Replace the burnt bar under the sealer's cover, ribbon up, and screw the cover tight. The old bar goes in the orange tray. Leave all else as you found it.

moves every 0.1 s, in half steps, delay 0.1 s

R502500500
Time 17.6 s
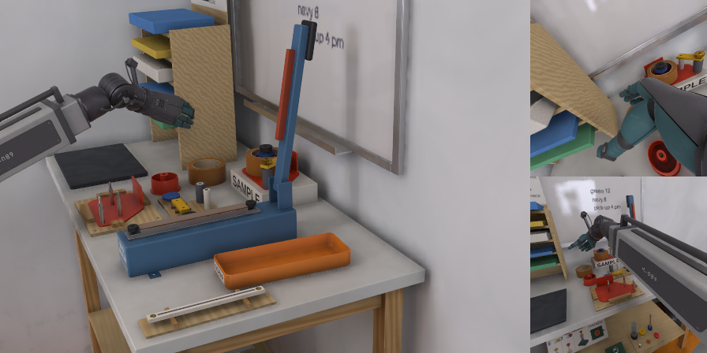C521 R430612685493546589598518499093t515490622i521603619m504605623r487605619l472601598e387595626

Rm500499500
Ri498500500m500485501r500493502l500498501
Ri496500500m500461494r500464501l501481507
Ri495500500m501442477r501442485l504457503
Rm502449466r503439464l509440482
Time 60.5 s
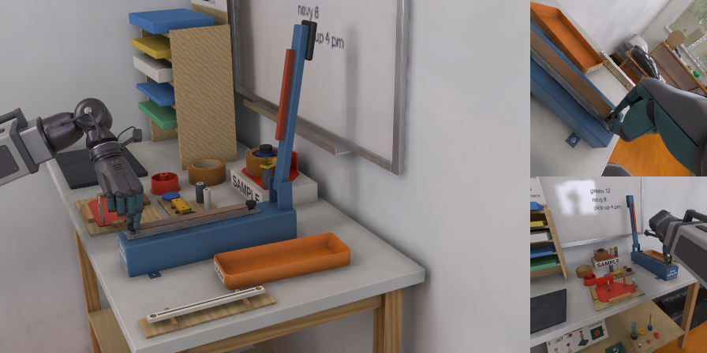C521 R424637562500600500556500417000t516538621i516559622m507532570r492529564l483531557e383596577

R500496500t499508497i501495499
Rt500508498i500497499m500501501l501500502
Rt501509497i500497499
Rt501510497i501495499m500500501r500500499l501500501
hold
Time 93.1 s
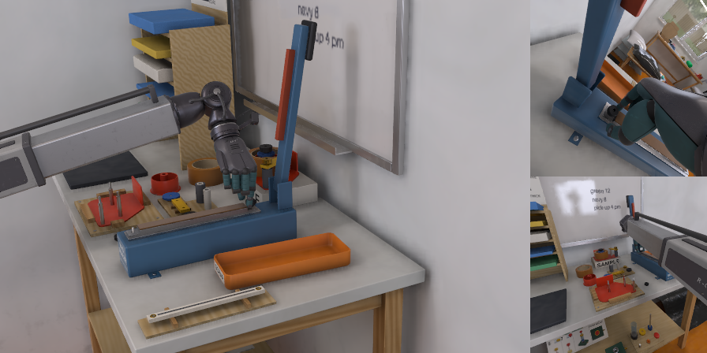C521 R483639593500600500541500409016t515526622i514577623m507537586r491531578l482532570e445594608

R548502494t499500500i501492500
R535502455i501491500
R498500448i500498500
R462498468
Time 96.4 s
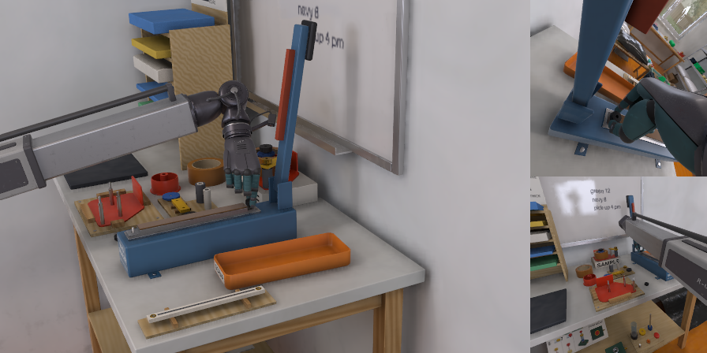C521 R484639590500600500518500402002t515533621i515564622m507534581r491530574l483531565e453594608

Rm500499496r500499496l501499496
Rm500499496r500499496l501499496
R500500500500482500500m500499496r500499496
R500500500500454500500m500499496r500499496l500500498
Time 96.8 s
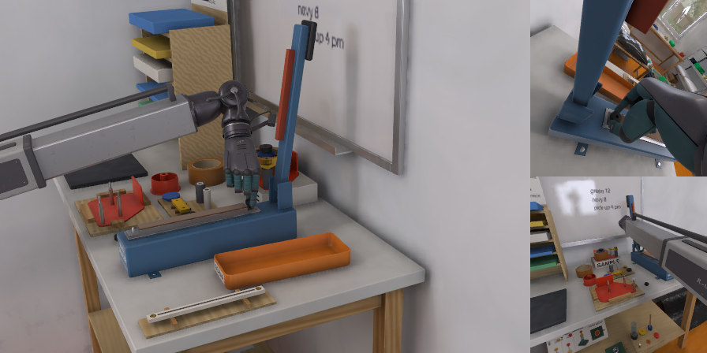C521 R484639590500600500522500403001t515532621i516564622m507533576r492529570l484530560e452594608

R500500500500434500500m500499496r500499496
R500498500500432500500
R500496500500446500500t502513496i501489498m500500497r500500496l500501499
R500492502500472498500
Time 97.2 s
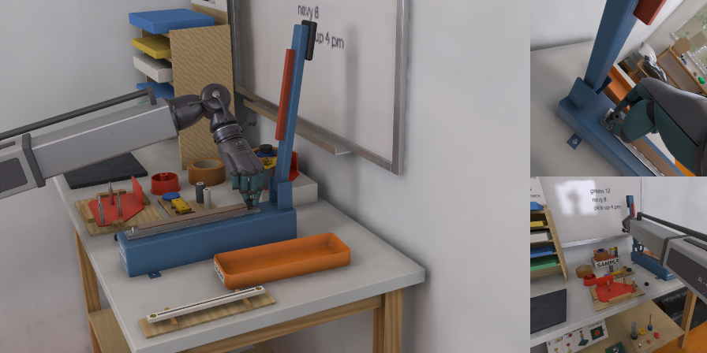C521 R484639590499600500563500422000t515532621i516564622m507532572r492528567l483530558e442594601

R500488502500488498500
R500486500t502512496m500501498r500501497
R500490500500498500500
R500496502500498500500
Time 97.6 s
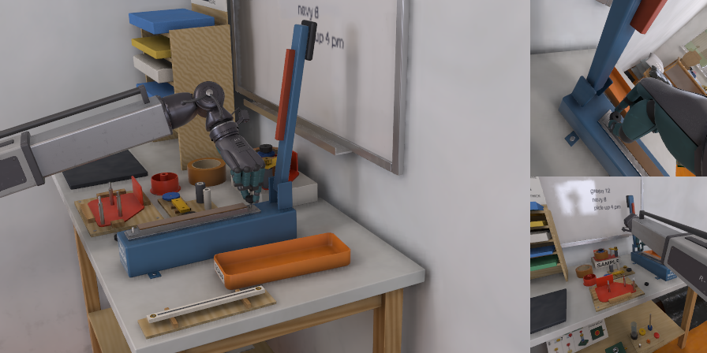C521 R484637589500600500567500426001t515532622i516563622m507533570r492529564l483531557e440592600

hold
hold
R488482501500502500500
R472468505500504500500
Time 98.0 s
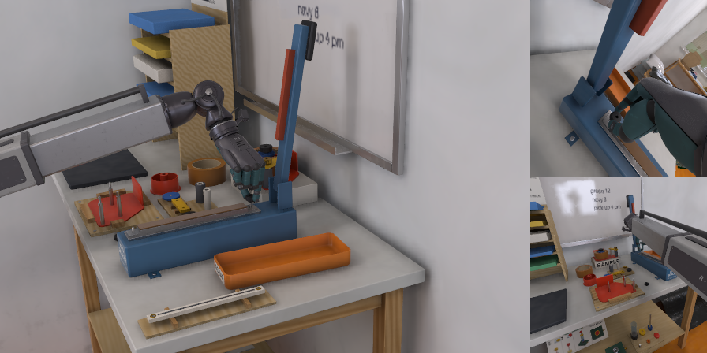C521 R483635590500600500567500426001t515532622i516563622m507533570r492529564l483531557e439591600

R443476511500508500500
R415490516500512500500
R399498518500514500500
R394500519500516502500
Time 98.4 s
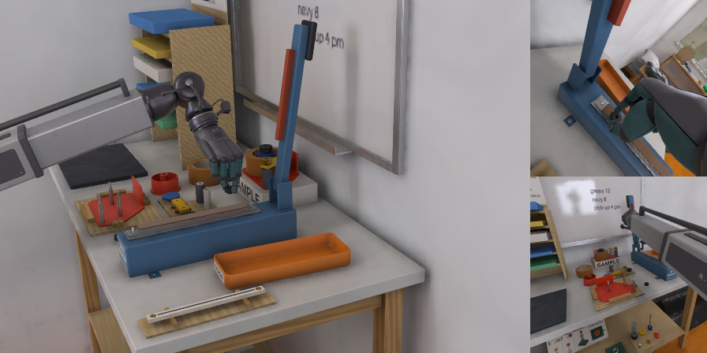C521 R464632593501600500560500420001t515532622i516563622m507533570r492529564l483531557e425589603

R394502519500516502500
R392500521500516502500
R394500519500514502500
R396500519500514502500
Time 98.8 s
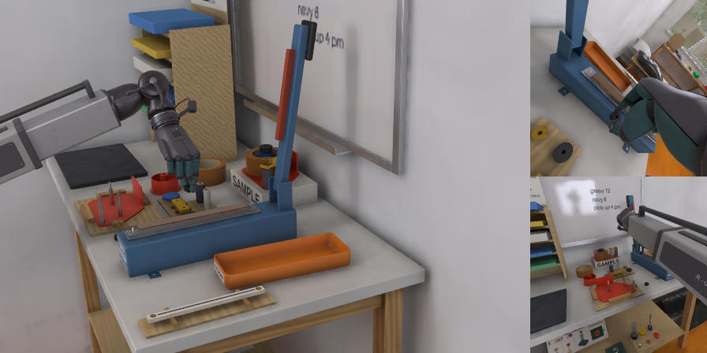C521 R441632597501600500551500414001t515532622i516563622m507533570r492529564l483531557e405589607

R396502519498516502500
R398508519498516502500
R417536516500512502500
R441566511500508502500
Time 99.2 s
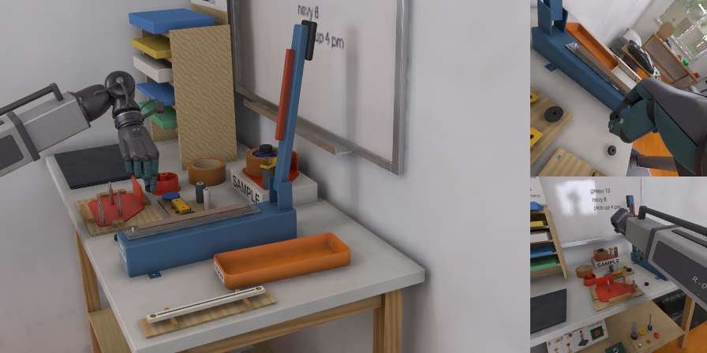C521 R423635600501600500543500410001t515532622i516563622m507533570r492529564l483531557e388593611

R470584506
R492588503500502502500
R502576502
R502564502
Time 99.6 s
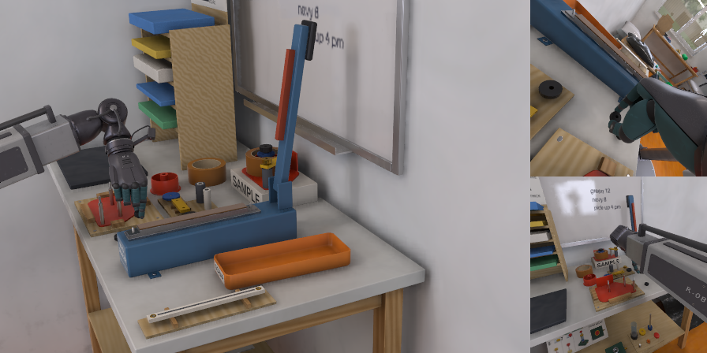C521 R420654600500600500541500409001t515532622i516563622m507533570r492529564l483531557e385607611

R500548500
R500534500
R500516500
hold
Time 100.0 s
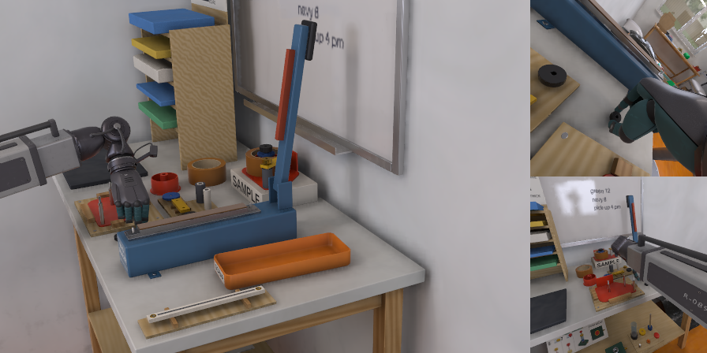C521 R420660600500600500541500409001t515532622i516563622m507533570r492529564l483531557e384614611

hold
hold
Rt501506498i501495499r500500499l501500500
Rt499500500i500499500r500500501l500500501
Rt500499500i500501500r499500500l500500501
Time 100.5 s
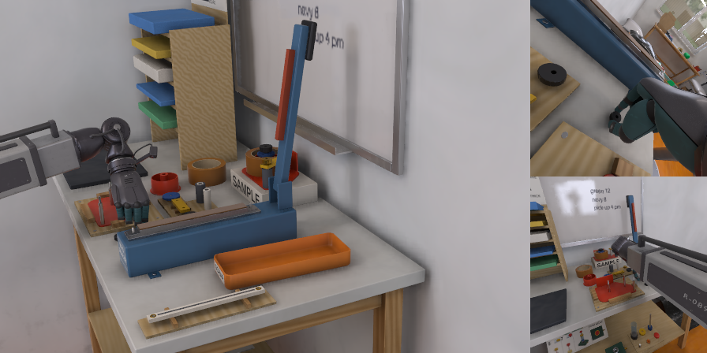C521 R419660600500600500541500409002t515531622i516564622m507533570r492529564l483531557e384614611

Rr500500499l500500501
Rt501500499i500501500r500500499l500500499
Rt501499500i500501500
Rt500495500i499505501m500500501r500500501l500500501
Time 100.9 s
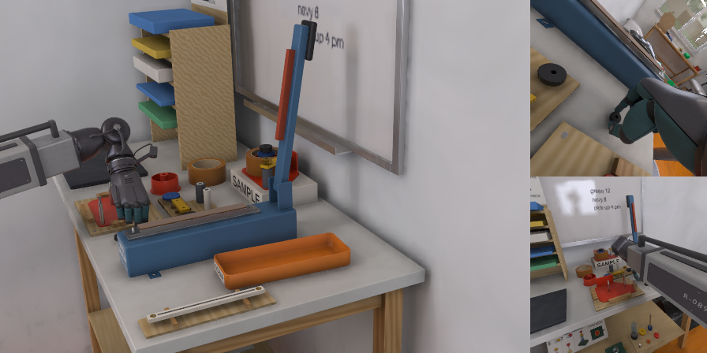C521 R419660600500600500541500409005t515529622i516565623m507533570r492529564l482531556e384614611

Rt500492500i500508500m500502505r500500505l501500505
Rt500494500m500501510r499501510l500501509
Rm500502512l500500506
Rt500499500i500501500r499502506l500500506
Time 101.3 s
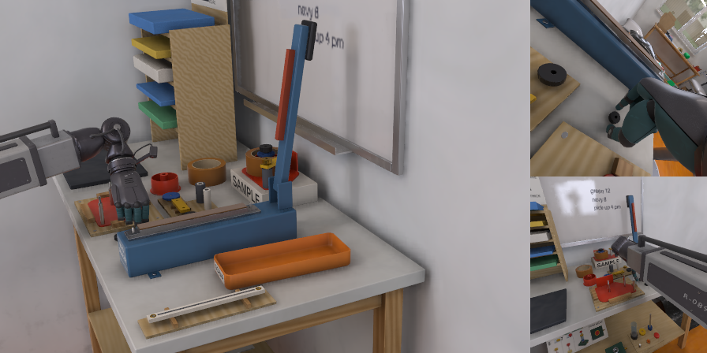C521 R419660600500600500541500409015t515523622i515573623m507534579r491529573l482531564e384614611

Rm500501503r500502504l500501506
Rm499501504r500501503l500501503
Rl500501502
R502496502r500500501l500501502
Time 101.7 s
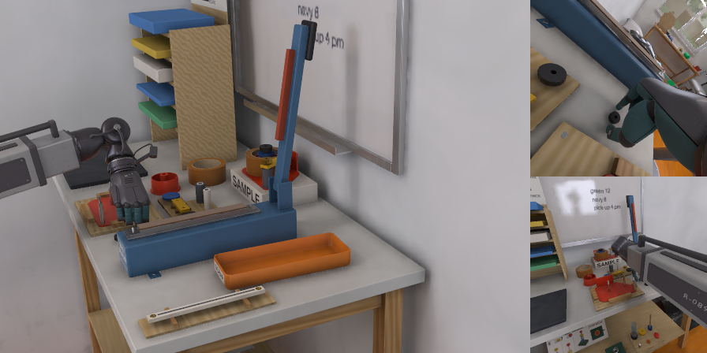C521 R419660600500600500541500409017t515523622i515573623m506536585r491531577l482532568e384614611

R502488502l500501503
R502474500m500501501
R500456500
R500442502
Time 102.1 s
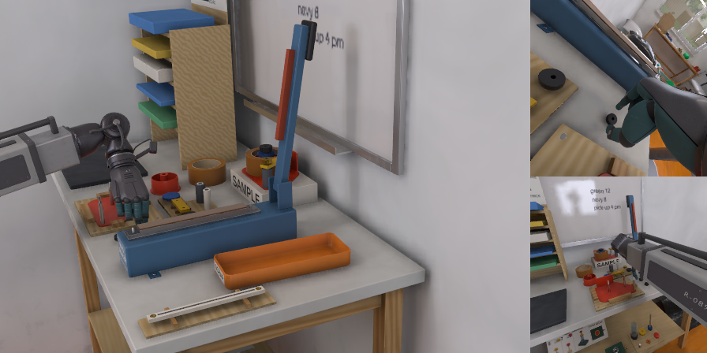C521 R420655600500600500541500409017t515523622i515573623m506536587r491531578l482532570e385609611

R502436502
R502438502
R502444500
R502460500
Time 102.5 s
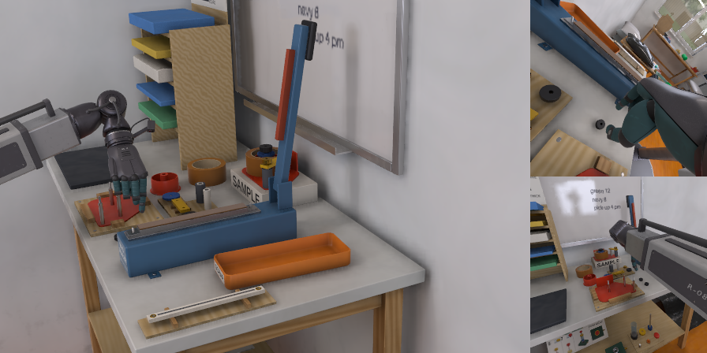C521 R420641601500600500541500409017t515523622i515573623m506537587r491531578l482532570e385598611

R500482500
hold
R502500502
hold
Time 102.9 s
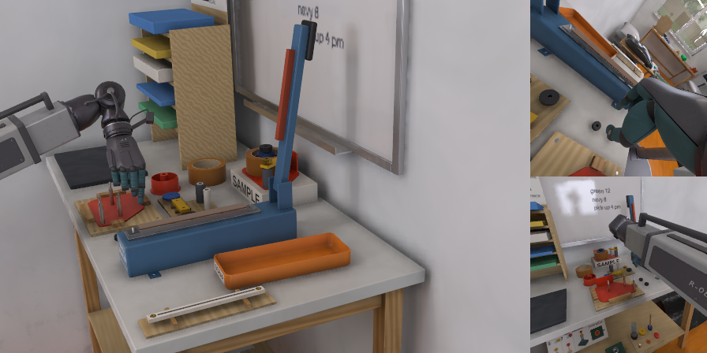C521 R420639600500600500541500409017t515523622i515573623m506537587r491531578l482532570e385596612

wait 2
Rt500496501i500505500m500502503
Rt500487502i501515499m499512518
Rt500476502i504524498m498533533
Rt500473500i507525496m499553531
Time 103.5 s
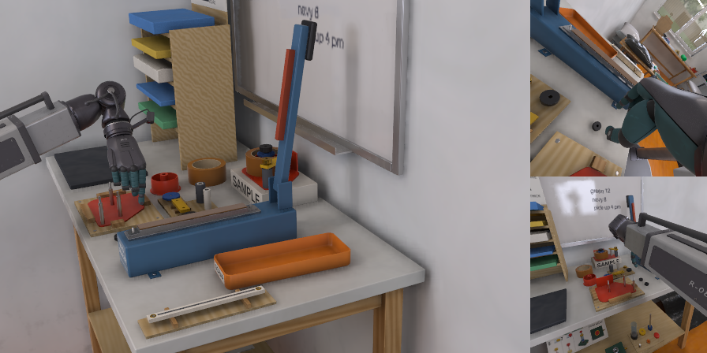C521 R420639601500600500541500409033t515515623i516582623m505543599r491531578l482532570e385596612

Rt500480498m500552517
Rt500489498i505508498m502536504
Rm502519499
hold
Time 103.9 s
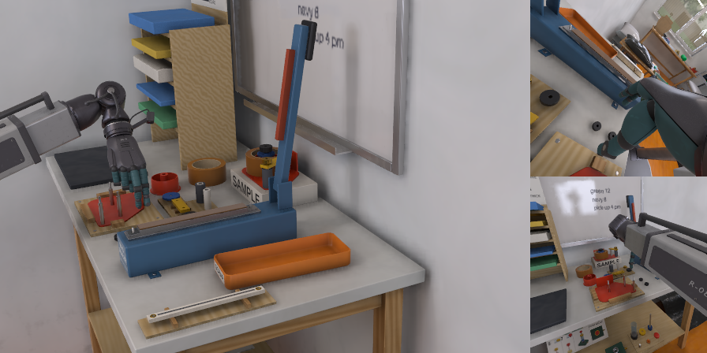C521 R420639601500600500541500409093t515491622i523603619m506600623r491531578l482532570e385596612

R502498500t500501500i500498501m500498500
R507484495t500505500i500495502m500492500
R519470488t500509500i500492502m500489500
R543476471t500510500i500491502m500489500
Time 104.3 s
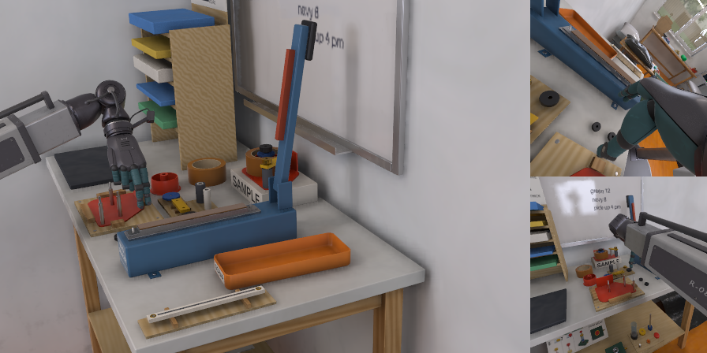C521 R421636599500600500541500409088t515495622i524598621m506597623r491531578l482532570e387593611

R565490454t500511500i500490502m500489500
R578498446t500511500i500492502m500489500
R580500444t500511500i500492501m500489500
R578500446t500509500i500491500m500489500
